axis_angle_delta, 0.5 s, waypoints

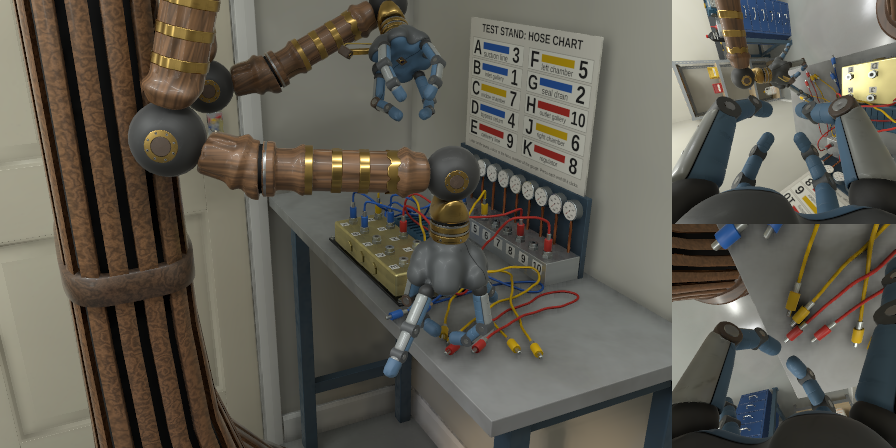R 333 -362 877, 0 0 -100, 43 -90 0, 18, tips 0 -19 162, 146 0 157, 0 19 162, -144 0 159. L 432 -62 1196, -22 -80 -56, -58 57 -58, 52, tips 0 36 178, 36 0 178, 0 -36 179, -36 0 179. Camera -202 -1204 1485, 35 86 -38, 92 -39 -3

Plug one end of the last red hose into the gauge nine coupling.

right position: 0.6 0.4 -3.6; rotation: -0.39 -0.41 0.83 0.5; thumb: 0.0 0.0 0.0; index: 0.1 0.0 0.0; middle: 0.0 0.0 0.0; ring: -0.2 0.0 -0.2
left position: 0.0 0.0 -0.1; gripper: 5.1; thumb: 0.0 0.1 -0.1; index: 0.0 0.0 0.0; middle: 0.0 0.0 0.0; ring: 0.0 0.0 0.0
